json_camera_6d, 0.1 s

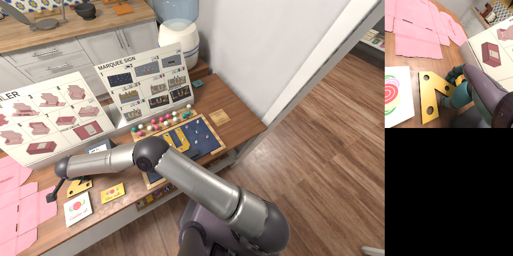R -547 237 675, -1 51 86, -98 -17 9, 46, tips 15 16 124, 24 77 126, 6 77 125, -10 40 66, -22 39 59. Base. Camera 717, 0 -51 -86
{"arm": {"position": [-0.547, 0.237, 0.675], "rotation": [-0.192, 0.841, -0.506, -0.981, -0.168, 0.093], "gripper": 0.046, "thumb": [0.015, 0.016, 0.124], "index": [0.024, 0.077, 0.126], "middle": [0.006, 0.077, 0.125], "ring": [-0.010, 0.040, 0.066], "little": [-0.022, 0.039, 0.059]}, "base": [0.000, 0.000, 0.000]}

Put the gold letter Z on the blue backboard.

{"arm": {"position": [-0.546, 0.238, 0.677], "rotation": [-0.193, 0.840, -0.507, -0.981, -0.168, 0.096], "gripper": 0.035, "thumb": [0.015, 0.022, 0.124], "index": [0.024, 0.072, 0.126], "middle": [0.006, 0.072, 0.125], "ring": [-0.010, 0.040, 0.066], "little": [-0.021, 0.039, 0.060]}, "base": [0.000, 0.000, 0.000]}
